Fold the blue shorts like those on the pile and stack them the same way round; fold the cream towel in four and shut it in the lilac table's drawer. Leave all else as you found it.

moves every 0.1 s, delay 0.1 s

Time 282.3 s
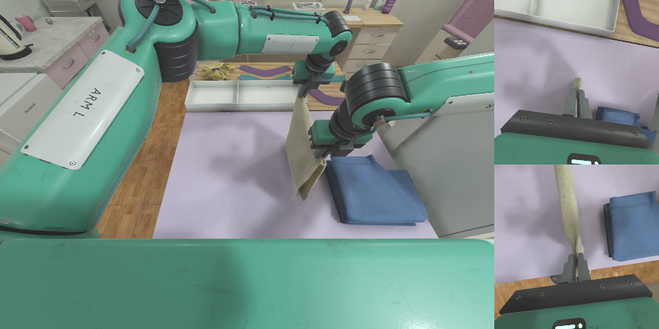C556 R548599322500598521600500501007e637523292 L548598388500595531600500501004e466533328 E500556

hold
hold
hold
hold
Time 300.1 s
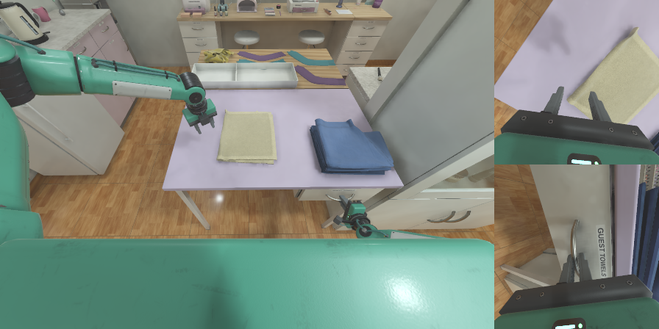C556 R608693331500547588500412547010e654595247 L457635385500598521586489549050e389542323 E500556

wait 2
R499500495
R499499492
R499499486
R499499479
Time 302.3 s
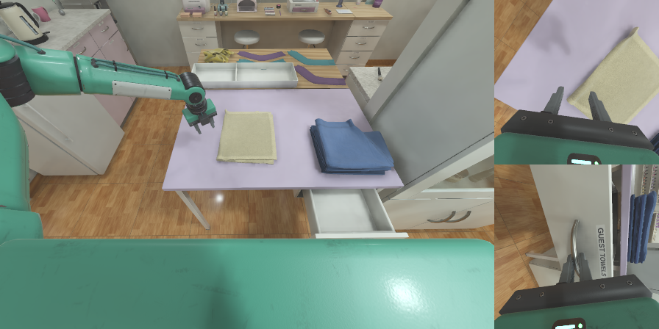C556 R608693278500547588500412547010e657588233 L456635385500598521586489549050e389542323 E500556

R499498482
R499498487
R499498491
hold
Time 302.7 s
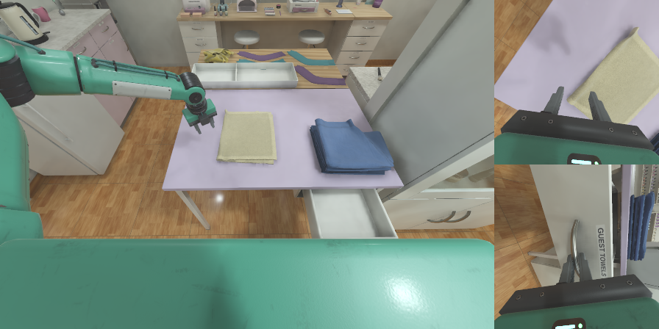C556 R608693275500547588500412547010e656589232 L456635385500598521586489549050e389542323 E500556

R499498494
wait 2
R499498491
R499498489
R499498490
hold
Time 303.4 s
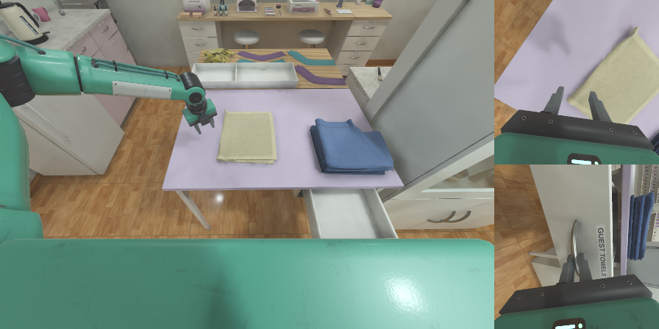C556 R608693273500547588500412547010e656589232 L456635385500598521586490549050e389542323 E500556

hold
hold
R499498488
R499498483
R499498485
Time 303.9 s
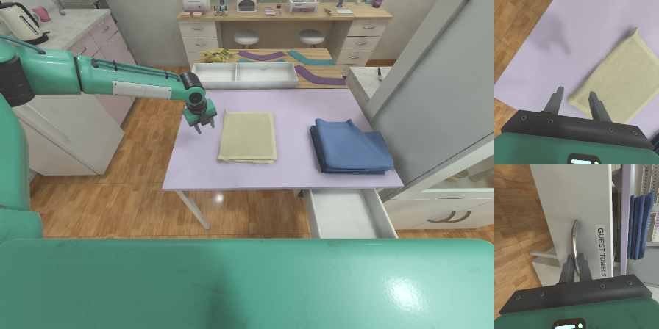C556 R608693271500547588500412547010e656589231 L456635385500598521586490549050e389542323 E500556

hold
hold
hold
R499498489
R499498483
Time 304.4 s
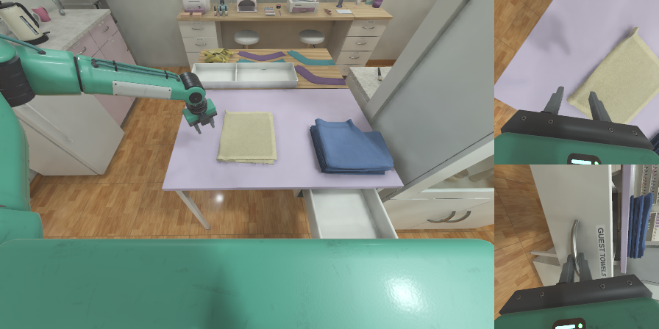C556 R608693270500547588500412547010e656589231 L456635385500598521586489549050e389542323 E500556

R499498485
hold
hold
R499498495
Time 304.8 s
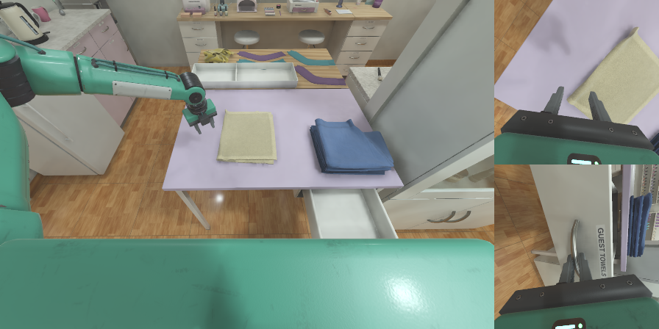C556 R608693267500547588500412547010e656589230 L456635385500598521586489549050e389542323 E500556

R499498494
R499498489
R499498484
R499498485
hold
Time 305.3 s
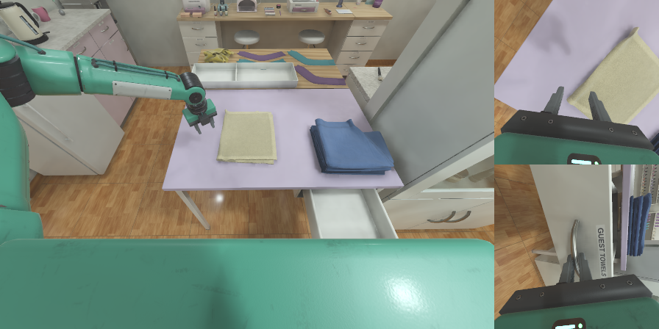C556 R608693263500547588500412547010e656590230 L457635385500598521586489549050e389542323 E500556

hold
hold
R499498489
R499498483
R499498485
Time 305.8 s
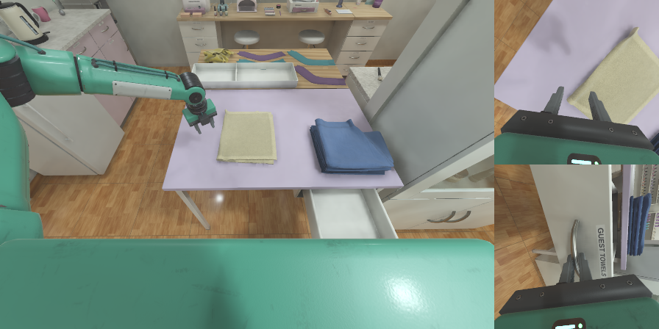C556 R608693262500547588500412547010e656590229 L456635385500598521586490549050e389542323 E500556

R499498491
hold
hold
R499498488
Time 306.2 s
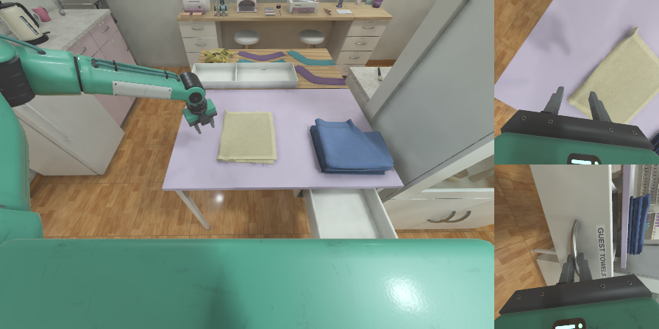C556 R608693260500547588500412547010e656590229 L456635385500598521586489549050e389542323 E500556

R499498483
R499498485
hold
hold
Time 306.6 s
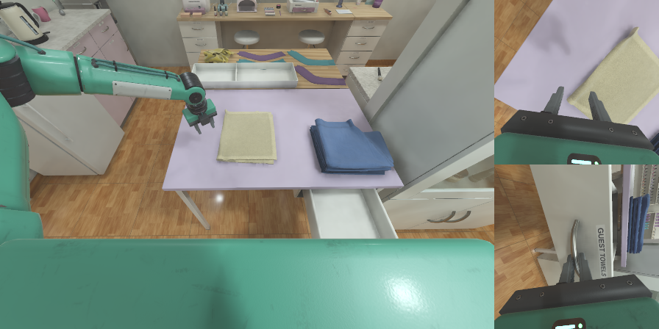C556 R609693257500547588500412547010e656590228 L456635385500598521586489549050e389542323 E500556

hold
R499498489
R499498483
R499498485
R499498491
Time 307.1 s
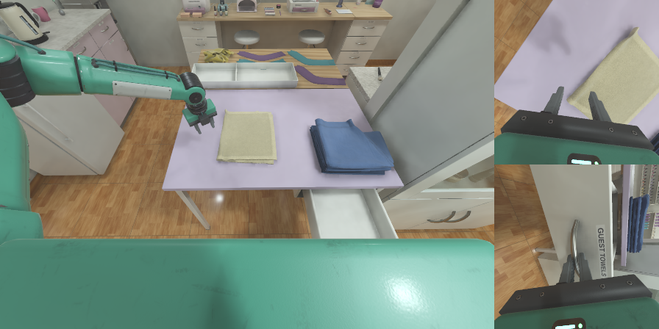C556 R609693254500547588500412547010e655591227 L457635385500598521586489549050e389542323 E500556

hold
hold
R499498488
R499498483
R499497485
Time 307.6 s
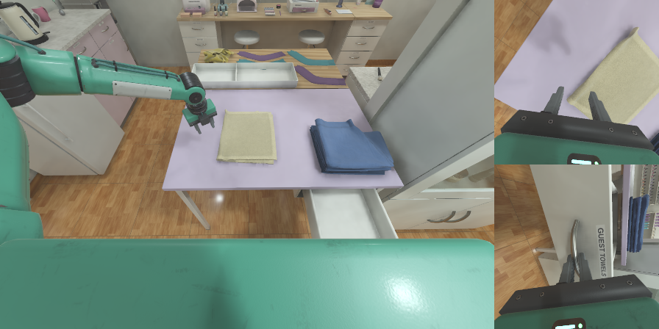C556 R609693252500547588500412547010e655591226 L456635385500598521586490549050e389542323 E500556

hold
hold
hold
R499497488e500501502
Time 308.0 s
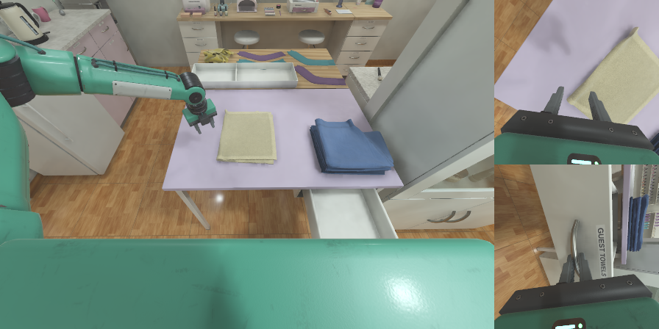C556 R608693250500547588500412547010e655591226 L456635385500598521586490549050e389542323 E500556

R499497483
R499497485
hold
hold
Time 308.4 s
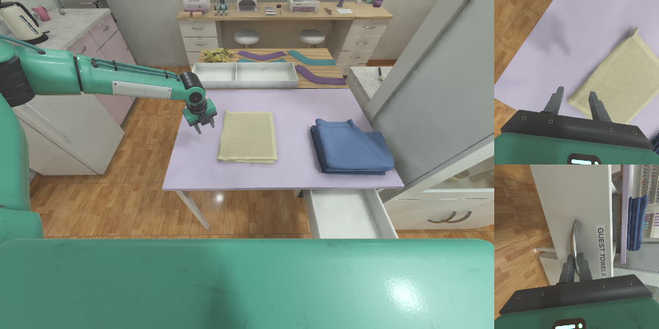C556 R609693248500546589500411546010e655592226 L456635384500598521586490549050e389541322 E500556

R499498493
R499498499499500500520
R499498500
hold
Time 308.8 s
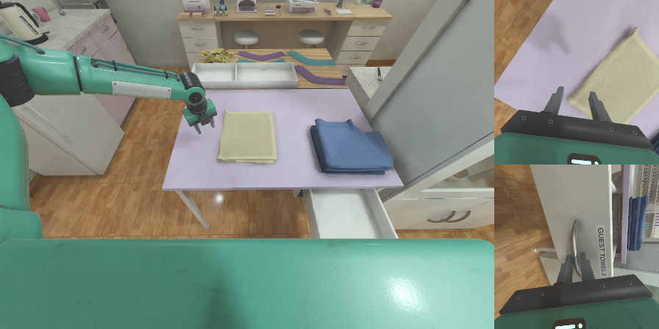C556 R609693250500547588500412547030e655592227 L457635385500598521586489549050e389542324 E500556

hold
R499498498500500500504
R499492482
R499485467500500499508
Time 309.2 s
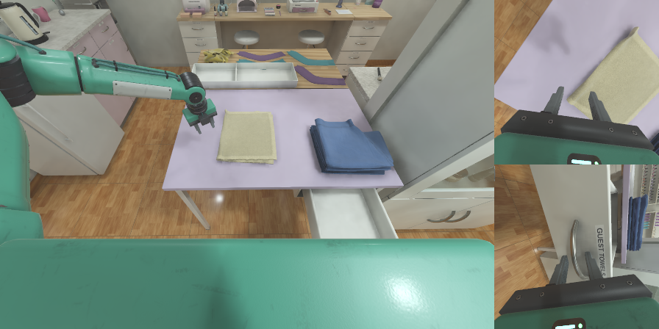C556 R608692247500547588501412547034e655591226 L457635385500598521586490549050e389542323 E500556

R501478471
R503472485499500500509
R506465494498500500500
R506461498498500500508
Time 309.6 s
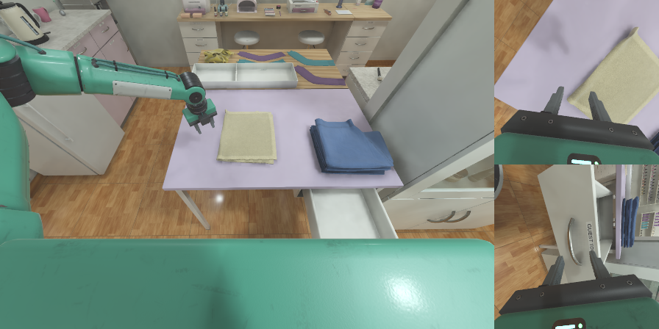C556 R610680239500549587500413549051e658583227 L457635385500598521586489549050e389542324 E500556

R506460500498500500500
R505462504498500500507
R506464511498500500500
R506468516498499500500
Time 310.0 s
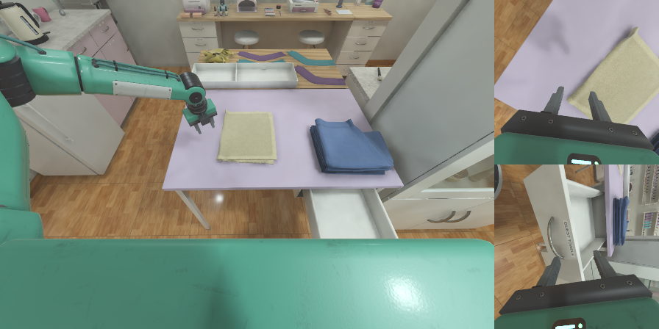C556 R613664241500552585500415552066e661567232 L457635385500598521586489549050e389542324 E500556

R503480512
R500492504500500500500
hold
hold
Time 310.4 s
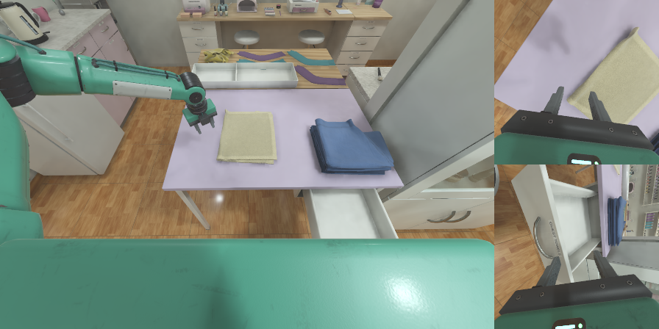C556 R614659244500553585500415553066e662560235 L457635385500598521586489549050e389542323 E500556

hold
hold
hold
R498499502501500501500
R496499506502500503500
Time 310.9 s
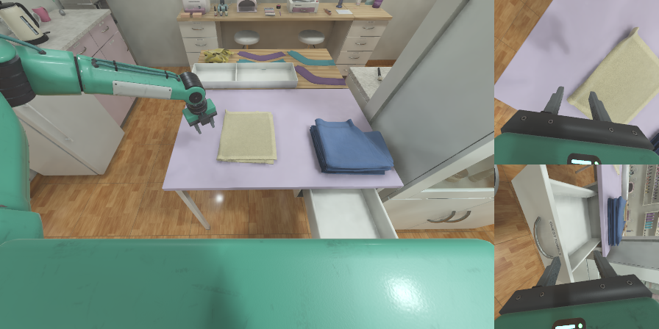C556 R614659244500553585500415553066e662560235 L457635385500598521586489549050e389542324 E500556

R493499511503499505500
R490499517504499507500
R488497522505498509500
R485496526505497510500
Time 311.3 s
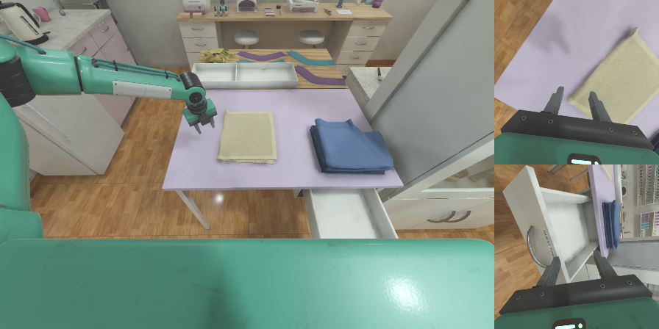C556 R610659252493548588508413548066e662560235 L457635385500598521586489549050e389542324 E500556

R483495530506497512500
R481493533507496513500
R479490536507495514500
R477487538507494515500
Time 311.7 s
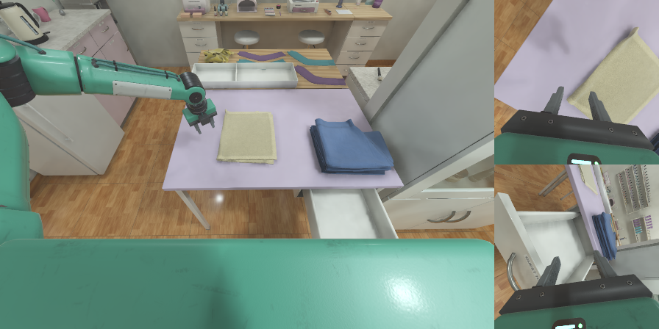C556 R602656266480536591523411540066e662559236 L457635385500598521586489549050e389542324 E500556

R476485539507492515500
R475482540506491515500e500496498 Le501502501
R475479540506490515500
R472473545506488516500
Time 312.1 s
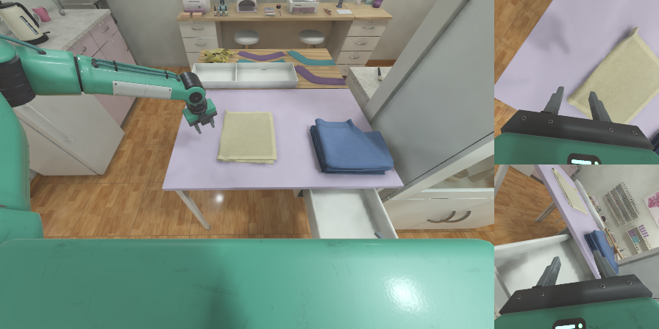C556 R592649283462521590537414536066e662558236 L457635385500598521586490549050e389542323 E500556

R473472542505488513500
R476473537505488511500
R477471535504488509500e500499497 Le501502501
R478470533503488507500
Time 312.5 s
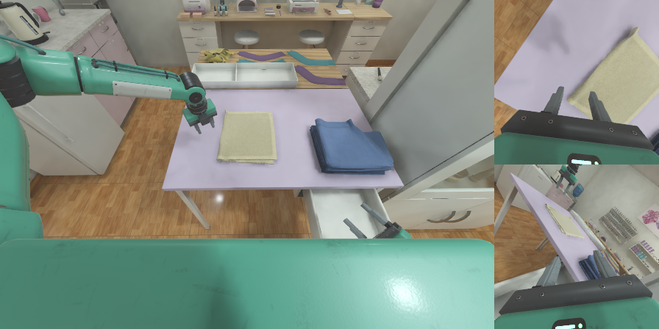C556 R582638300444507583545419538066e662557235 L457635385500598521586490549050e389542323 E500556

R478466533503487506500
R481468530503488504500
R484470527502490502500e500500497 Le501502501
R487470525502491501500e501501496
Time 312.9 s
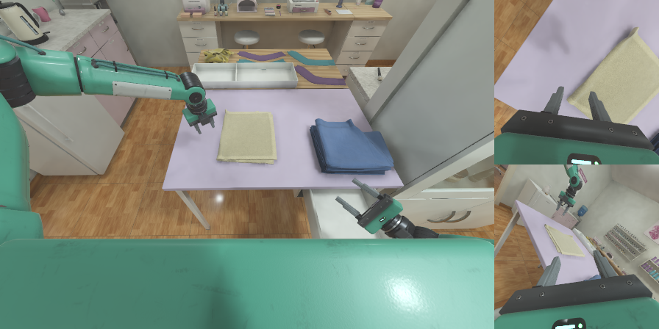C556 R574624313430500571543420543066e662556234 L457635385500598521586489549050e389542323 E500556

R489470523502492500500e500500497
R490471521501494499500e501500498
R492472520501496498500e501501498
R494473519501497497500e500501498
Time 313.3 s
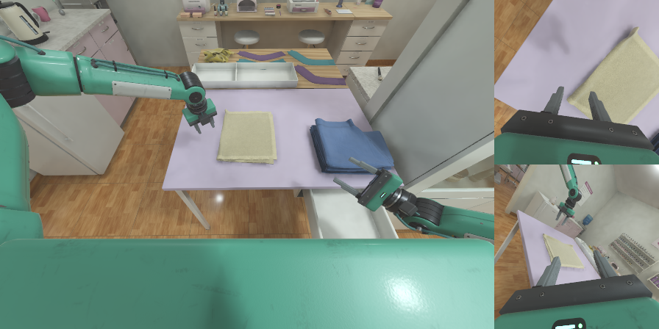C556 R570612323423500564538419545066e662555233 L457635385500598521586489549050e388542323 E500556

R496475517501498497500e500501499
R497476515501498497500e500502500
R498477514502499498500e501502500
R499480512502500498500e500502501
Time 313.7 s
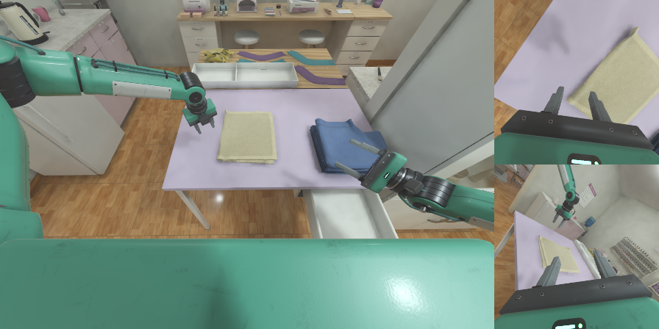C556 R569602331422502562533417545066e661555232 L457635385500598521586489549050e388542323 E500556

R499483509501501498500e500502500
R499485507
R499487505501501499500
R499491503
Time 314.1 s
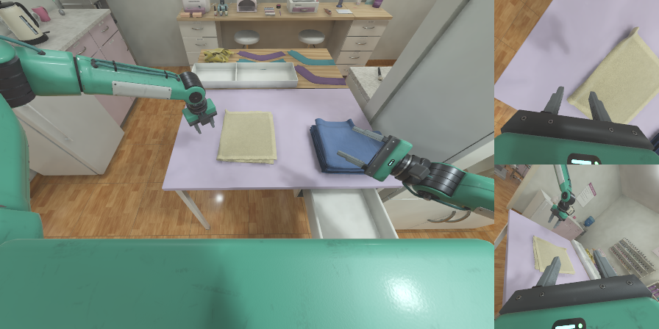C556 R569596334422503563531416544066e661555231 L457635385500598521586489549050e388542323 E500556

R499495502
hold
hold
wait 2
R500501502500500499500
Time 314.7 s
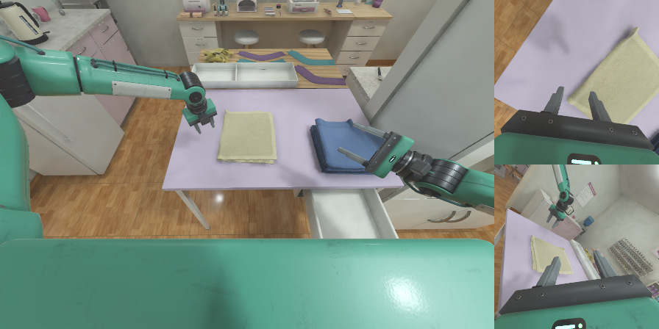C556 R569595335422503563532416543066e661555231 L457635385500598521586489549050e388542323 E500556

R501505508499501498500
R503510515498503497500
R504514522497504496500
R505517529496505494500
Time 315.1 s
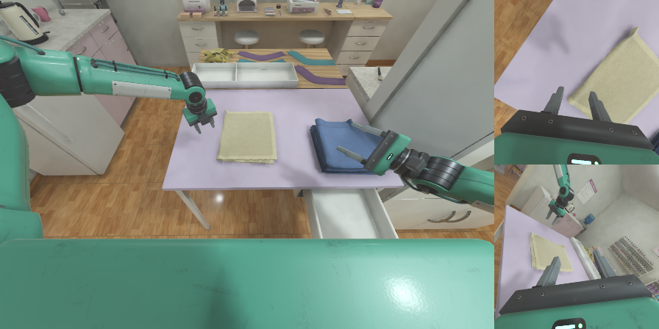C556 R571598340424507565530415544066e662558236 L457635385500598521586489549050e388542323 E500556

R505520534494506493500
R505523539493507493500
R506526543493508492500
R505528547492508491500
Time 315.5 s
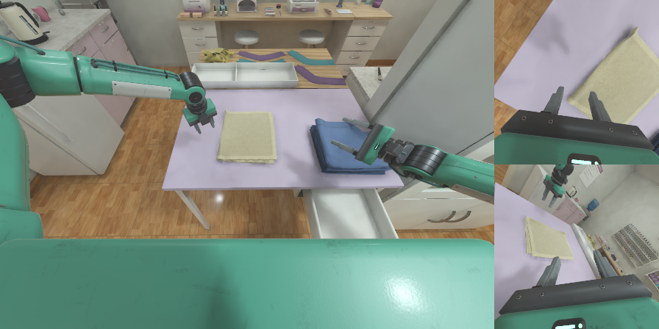C556 R573608356432520570526417549066e661564249 L457635385500598521586489549050e388542323 E500556

R504529550491508490500
R502529551490509489500e486514550
R500530551489509488500
R497531549488509489500
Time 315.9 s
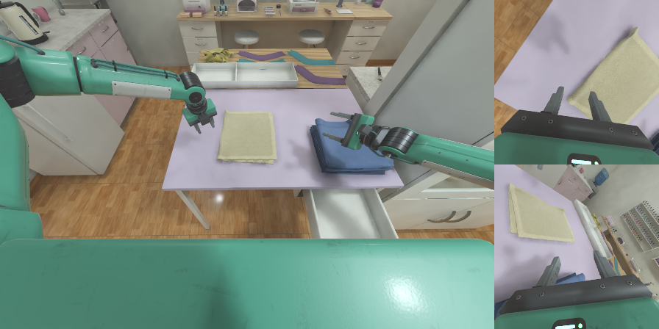C556 R575621378445540573520421558066e655569269 L457635385500598521586489549050e388542323 E500556

R494528547487508489500
R490526544486508488500e470513554
R485523540485507488500e466513553
R481522534484507489500e463512550
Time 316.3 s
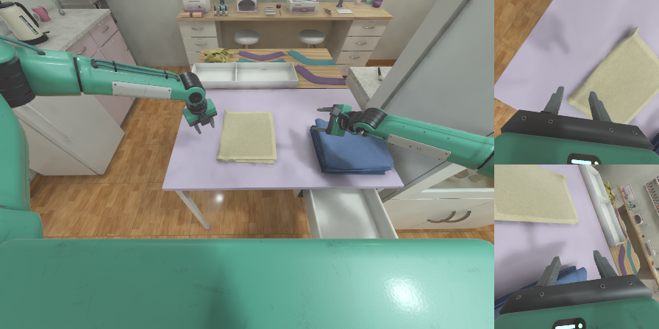C556 R572634399461562569515431571066e644575291 L457635384500598521586490549050e388542323 E500556

R477518529484506489500e459508549
R473513523484505489500e455506548
R470510516483504490500e454505543
R467508510483503491500e452503540
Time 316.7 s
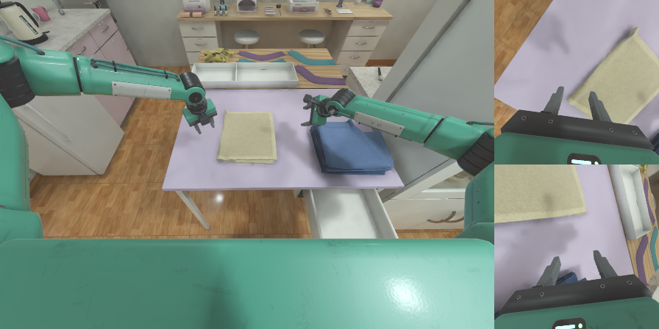C556 R562641411478582553512448585066e626577310 L457635384500598521586489549050e388542322 E500556

R466504506484502492500e452502535
R465501501484501493500
R465498496485501493500
R467496493486500493500
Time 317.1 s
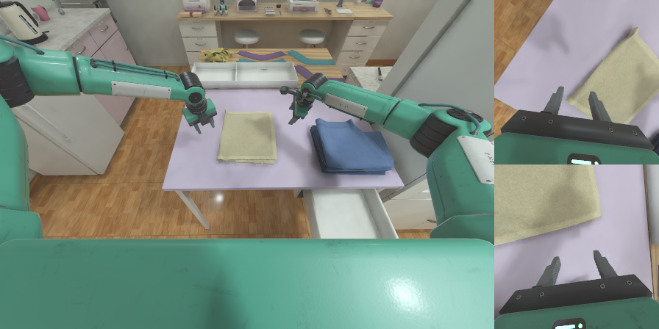C556 R547644413488594532509469595066e607577323 L457635384500598521586489549050e389542322 E500556

R469494491486499495500e457500519
R470493489487499496500e460501515
R473493488489499496500e464498513
R477493489491499496500e468498510
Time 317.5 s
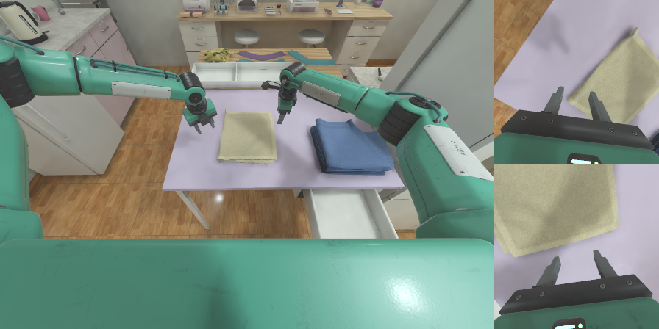C556 R534642409496599512507488599066e592576330 L457635384500598521586489549050e389542322 E500556

R482493490492499497500
R486494492494499498500
R490495494496499499500
R495497495
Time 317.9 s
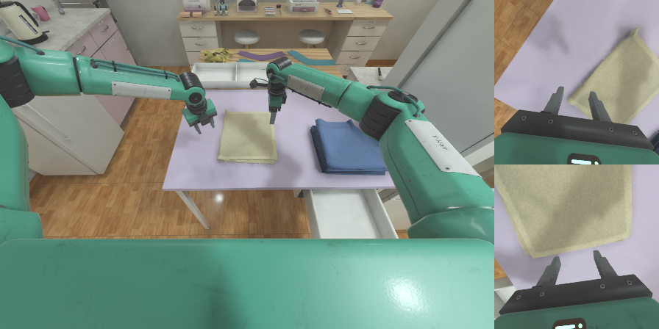C556 R527639406500600501505499600066e584575332 L457635384500598521586489549050e389542322 E500556

R499499497499500500500
R501499499
hold
hold
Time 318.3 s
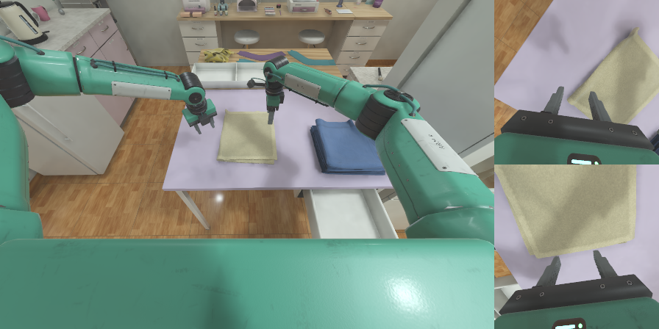C556 R526639406500600500505500600066e583575332 L457635384500598521586489549050e389542322 E500556

hold
hold
R501499498
R502499498
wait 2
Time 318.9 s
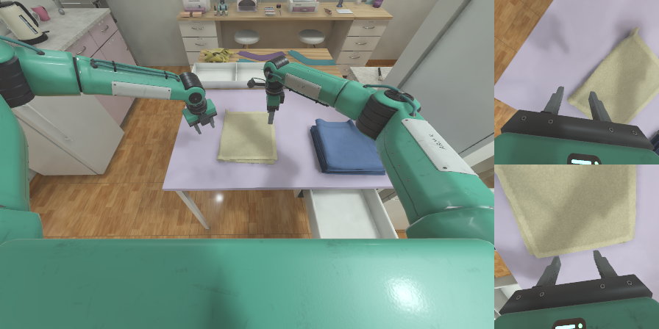C556 R526639405500600500505500600066e584575332 L457635384500598521586489549050e389542322 E500556

hold
R500504499 L504500505499493499503
R500510500 L509501511498486498504
R501514500 L512503514497483498500e522506512
